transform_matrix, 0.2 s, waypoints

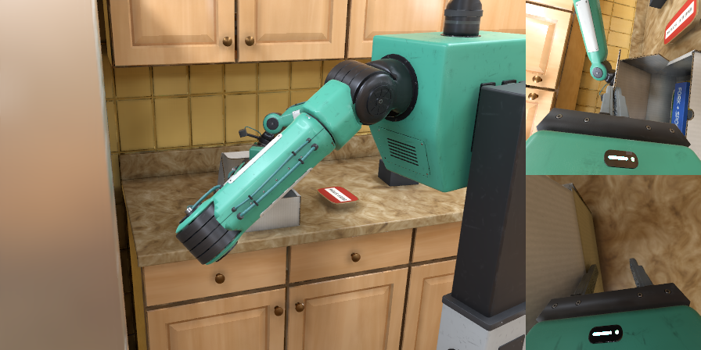R 725 121 88, 9 37 -93, 98 -21 1, 60. L 543 174 236, 71 -70 0, 0 0 -100, 3. Base. Camera -718 946 710, 81 -48 -34, -51 -86 1
right matrix: 0.195 0.977 0.085 0.725 0.905 -0.212 0.368 0.121 0.378 0.005 -0.926 0.088; gripper: 0.060
left matrix: -0.703 0.000 0.711 0.543 -0.711 -0.004 -0.703 0.174 0.003 -1.000 0.003 0.236; gripper: 0.003
base: 0.000 0.000 0.000

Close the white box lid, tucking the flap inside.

right matrix: 0.194 0.977 0.090 0.725 0.905 -0.214 0.367 0.121 0.378 0.010 -0.926 0.085
left matrix: -0.690 0.177 0.702 0.547 -0.719 -0.052 -0.693 0.174 -0.086 -0.983 0.163 0.225; gripper: 0.018
